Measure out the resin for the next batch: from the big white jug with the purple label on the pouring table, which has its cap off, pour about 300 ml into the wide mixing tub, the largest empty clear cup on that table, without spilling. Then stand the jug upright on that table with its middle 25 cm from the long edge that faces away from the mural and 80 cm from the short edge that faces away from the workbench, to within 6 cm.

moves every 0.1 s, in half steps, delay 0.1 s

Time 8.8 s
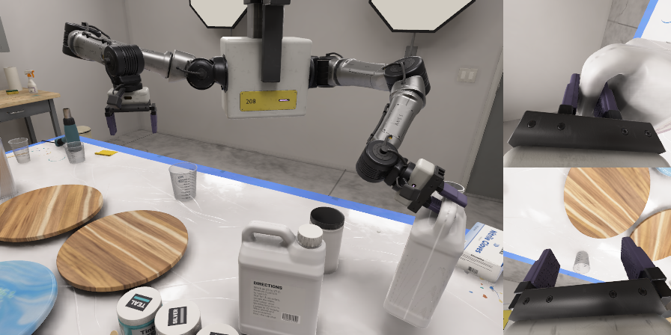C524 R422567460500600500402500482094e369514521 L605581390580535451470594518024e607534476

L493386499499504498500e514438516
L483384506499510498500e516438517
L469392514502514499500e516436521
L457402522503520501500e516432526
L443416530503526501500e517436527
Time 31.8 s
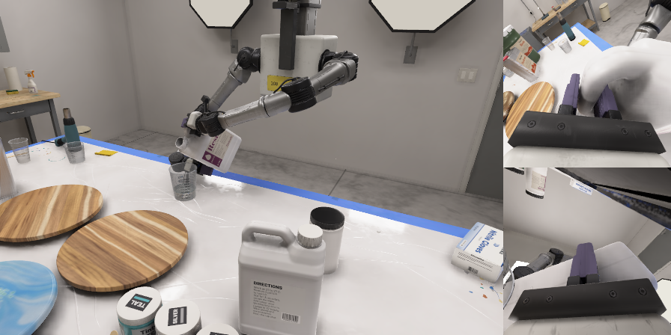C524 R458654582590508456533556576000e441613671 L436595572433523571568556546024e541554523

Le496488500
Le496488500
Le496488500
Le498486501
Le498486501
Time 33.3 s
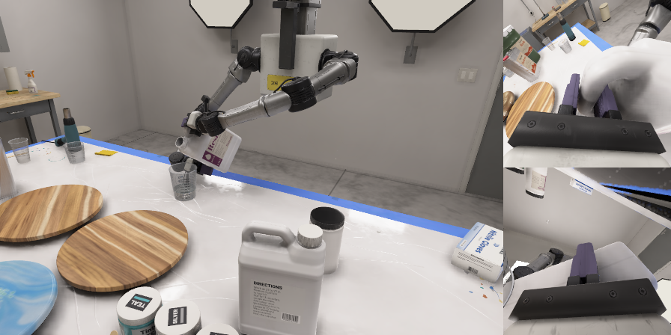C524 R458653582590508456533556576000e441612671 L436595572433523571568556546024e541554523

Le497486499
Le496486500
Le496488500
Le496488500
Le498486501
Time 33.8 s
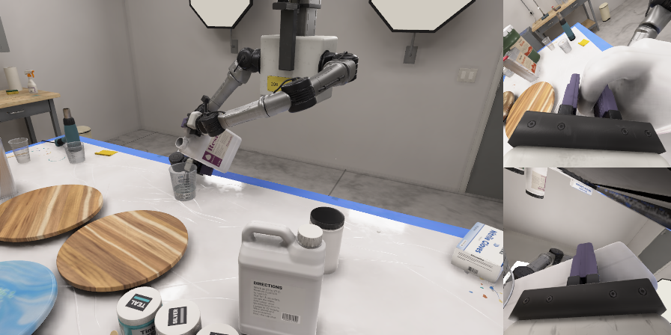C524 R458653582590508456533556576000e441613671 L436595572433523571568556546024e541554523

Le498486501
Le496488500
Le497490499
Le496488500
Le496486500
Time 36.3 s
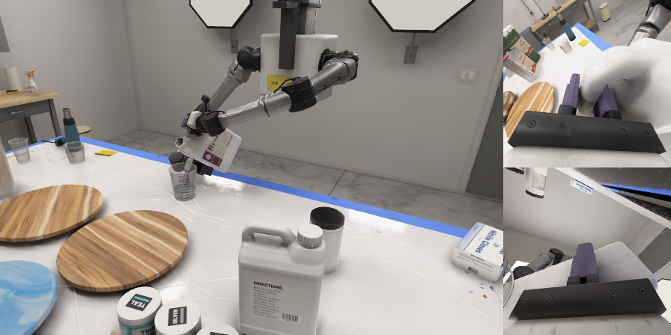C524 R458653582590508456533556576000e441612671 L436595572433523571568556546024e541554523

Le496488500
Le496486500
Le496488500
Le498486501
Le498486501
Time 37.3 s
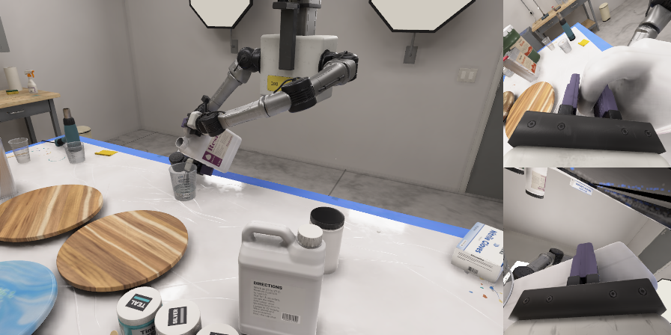C524 R458653582590508456533556576000e441613671 L436595572433523571568556546024e541554523

Le496488500
Le498486501
Le498486501
Le496488500
Le497488499
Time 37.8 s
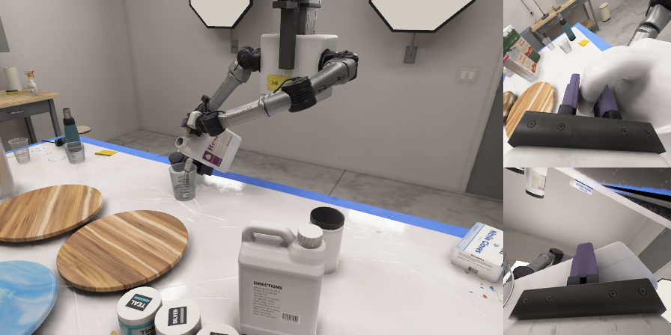C524 R458653582590508456533556576000e441612671 L436595572433523571568556546024e541554523

Le496488500
Le496486500
Le496488500
Le498486501
Le498486501
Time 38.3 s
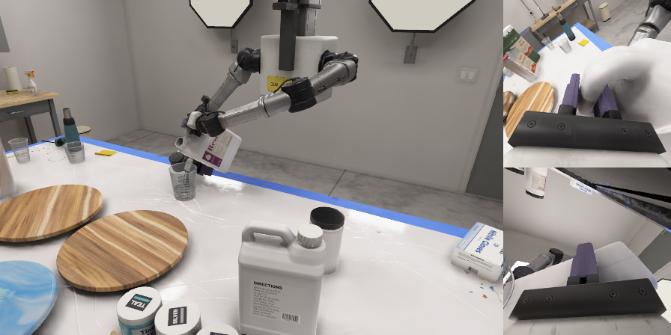C524 R458653582590508456533556576000e441613671 L436595572433523571568556546024e541554523

Le496488500
Le497490499
Le496488500
Le496486500
Le496488500
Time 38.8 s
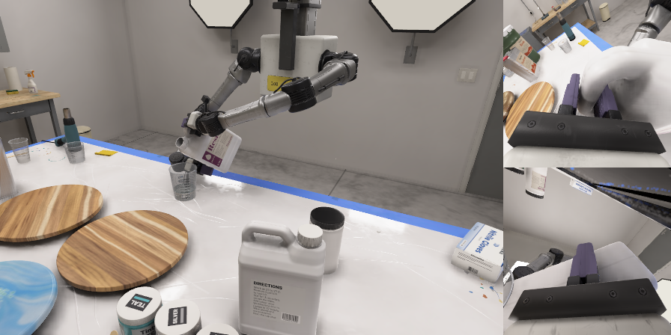C524 R458653582590508456533556576000e441613671 L436595572433523571568556546024e541554523

Le498486501
Le498486501
Le496488500
Le497488499
Le496488500
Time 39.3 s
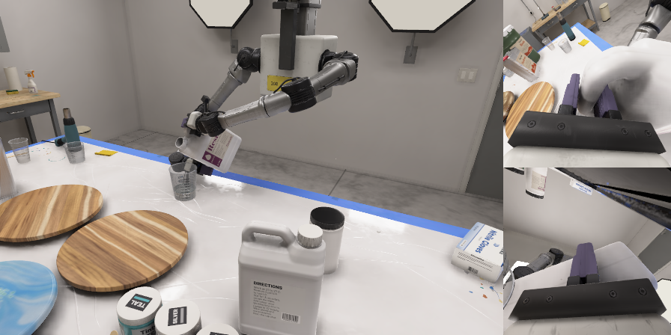C524 R458654582590508456533556576000e441613671 L436595572433523571568556546024e541554523

Le496488500
Le496488500
Le496488500
Le498486501
Le498486501
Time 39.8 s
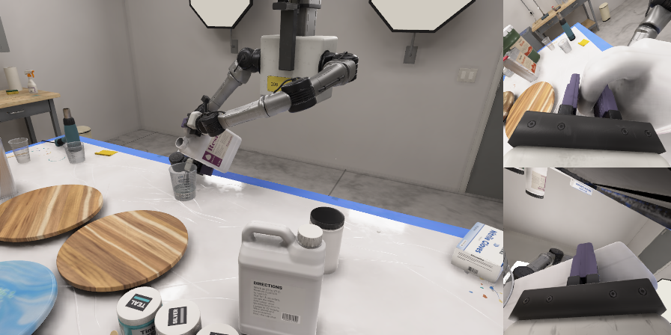C524 R458653582590508456533556576000e441613671 L436595572433523571568556546024e541554523

Le496488500
R496494495494500505500 L499496494503498492500e499486498
R493492490488500508500 L501490497498498496500e500482496
R491490484483502512500 L505484506493498499500e506478493
R492492486481502515500 L512482517488498503500e510478489
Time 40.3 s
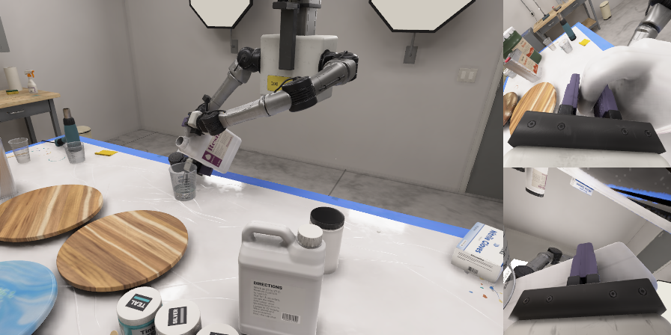C524 R457654581589508456531560574000e441613670 L436595573433524570567560544024e541553523

R494490492475500518500e500498504 L522480529483498506500e510482489
R496494495472500520500 L529486540479498507500e516482486
R497492499470500520500 L534484550477498508500e509488491
R498490501469500523500 L536486556478498510500e509488491
R501488502469500523500 L538488560478500510500
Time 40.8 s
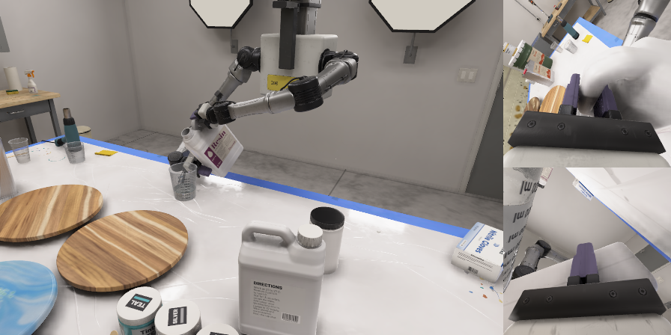C524 R456653580588510453522579558000e442613670 L444592585428529563556577529024e546553520

R501484502469500523500 L541488561476500511500e499488498
R501480502467502524500 L541488561476500511500e497506503
R502480504467502524500 L547494569470500511500e494504505
R502484505469500523500 L545502570472502511500e480494514
R502484504471500522500 L538504560476502511500e474486516
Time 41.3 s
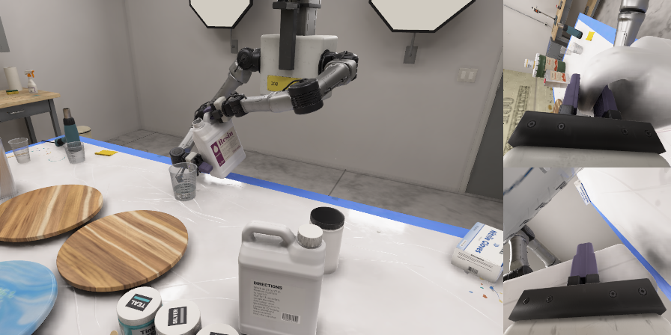C524 R457650581586512450506594533000e443614675 L455591602422533554542590506023e546555520

R498486501473502519500 L533502553478502510500e472488520
R499490503477500517500 L530502548480502509500e473482517
R502494504480500514500 L526502539484502507500e476484515
R498496501483500512500 L520500528487502506500e480486514
R487494501490500507500 L513490518490502502500e484480509
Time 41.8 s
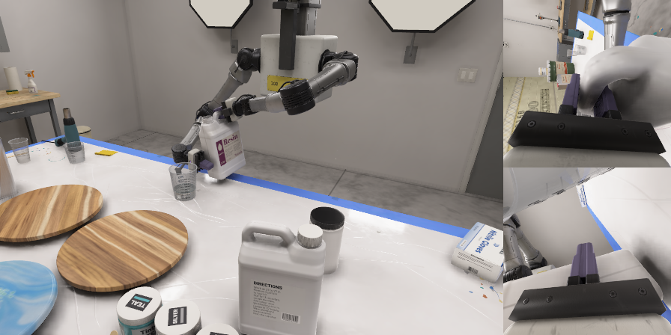C524 R458647582584514447491599511000e445614679 L463595615418533548531594489024e540557524

R470488507495500504500 L507472510492502501500e486462504
R447484513496500502500 L507452497e495442494
R424478517498500501500 L511440482495504502500e511430480
R417472520 L529444458496510500500e540432462
R418468522 L549458434496518500500e574440445
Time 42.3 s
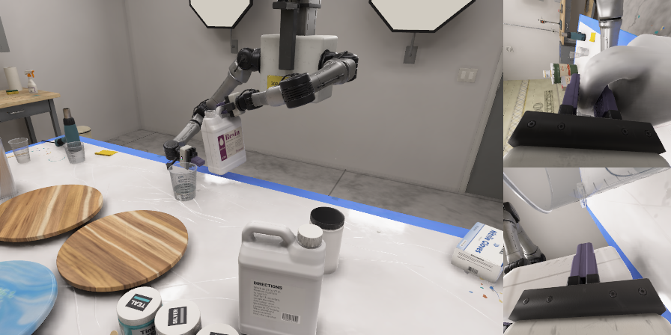C524 R446643585583514446488599507000e442612680 L467588615419532549529595485024e539551524

R425464528e485488500 L561474417496522500500e597462438
R432456535e473466517 L564484414496522500500e606474443
R446460536 L567488415498522501500e610468452
R453466528 L563490416499520503500e611474458
R475480513e493494508 L564492414496520502500e611494469
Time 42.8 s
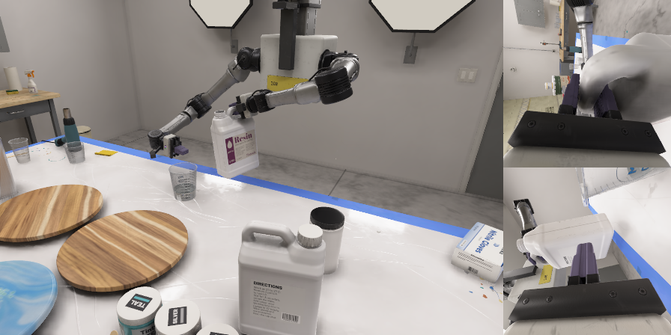C524 R427633594583514446488599508000e434603683 L484585594431533565526594479024e565543509

Re496494502 L567490415496522502500e608500477
Re498494496 L576496402496526500500e622498479
L574502398497522497500e611488489
L565490416500522500500e586478496
L561488413497520503500e580482501
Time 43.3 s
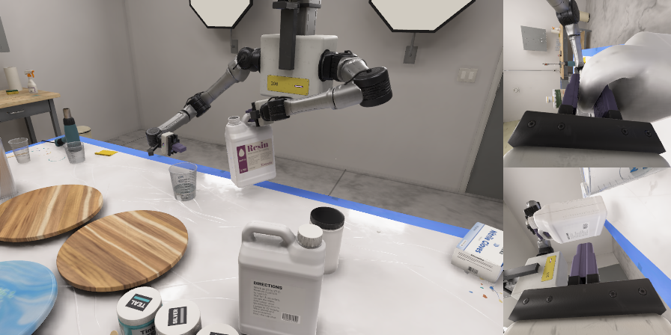C524 R426632595583514446488599508000e433602683 L503586572447533578522594475024e594544503

R497498497 L563490412497520503500e577490505
L564490414498520501500e564490506
L564492414500520500500e550498508
L563490412501520502500e545500508
L563492412500520504500e534496507
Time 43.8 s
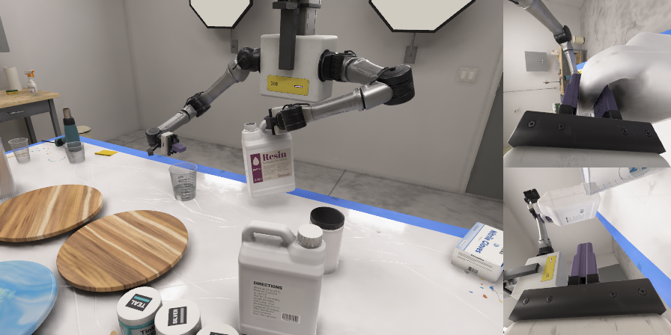C524 R426632596583514446488599508000e433602684 L521587550464533587516594471024e612542504

L561498413500520504500e527496505
L551512428499516503500e512504503
L535526451499510503500e503512501
L518532472501506502500e493514499
L505528487e493518499
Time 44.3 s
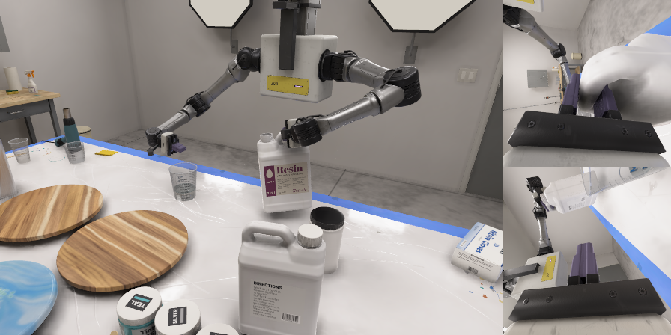C524 R426632595583514446488599508000e433602684 L535593533478533592511594468024e618544505

L498512495e493510499
L497498497e493502499
Le500494500
Le500496500
L499488494495500504500e497496499
